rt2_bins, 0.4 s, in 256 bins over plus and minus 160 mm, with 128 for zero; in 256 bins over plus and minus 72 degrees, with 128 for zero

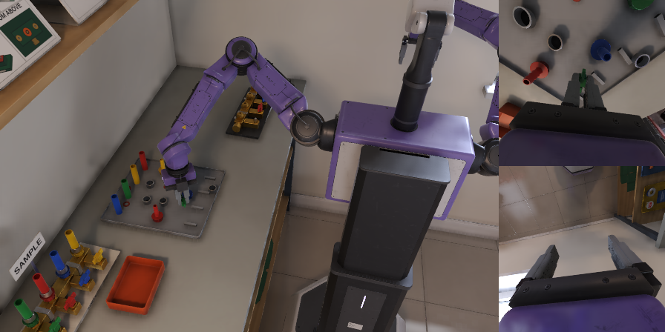R 544 -59 291, 0 0 -100, 0 100 0, 94. L -82 599 59, 0 0 -100, 58 -82 0, 14. Base. Camera -910 156 1046, 71 19 -68, 26 -97 -1

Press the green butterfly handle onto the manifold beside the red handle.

0 128 128 128 128 128 128 0 182 136 163 128 128 119 255 128 128 128
